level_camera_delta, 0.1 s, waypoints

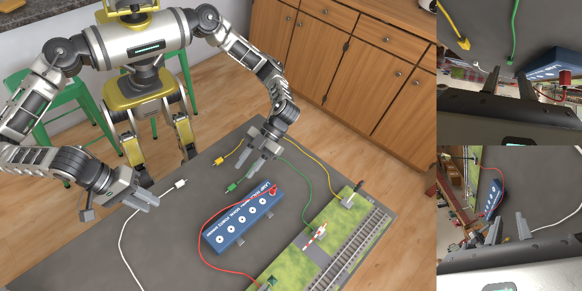R -148 653 340, 69 72 -6, -72 69 -9, 28. L 101 725 496, -55 64 -53, 69 0 -72, 37. Base. Camera 780, 2 78 63, 100 -3 0

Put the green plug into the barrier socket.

R473501485510504499501 L497505496500500500500 B500500500
